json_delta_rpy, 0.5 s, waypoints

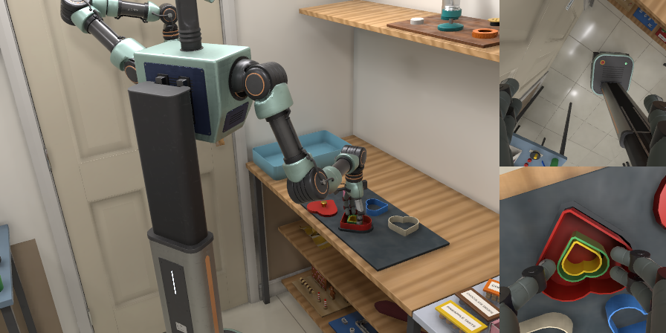R 384 -371 869, 2 -2 -100, 68 73 0, 58, tips 0 -38 146, 12 37 147, -12 37 147. L 314 326 1324, 0 0 -100, 0 -100 0, 126, tips 0 75 145, 12 -74 147, -12 -74 147. Base. Camera -1104 -1030 1852, 73 54 -43, 56 -82 -8

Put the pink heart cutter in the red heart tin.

{"right": {"position": {"x": 9.2, "y": -6.8, "z": 38.1}, "rotation": {"roll": 0.0, "pitch": 0.7, "yaw": 13.5}, "grip": 0.47, "thumb": {"thumb_x": 0.0, "thumb_y": -0.7, "thumb_z": 0.0}, "index": {"index_x": 0.0, "index_y": 0.9, "index_z": 0.0}, "middle": {"middle_x": 0.0, "middle_y": 0.5, "middle_z": 0.0}}, "left": {"rotation": {"roll": 0.0, "pitch": -0.1, "yaw": 0.0}}, "base": {"forward": -0.1, "left": 0.0, "turn_left": 0.0}}
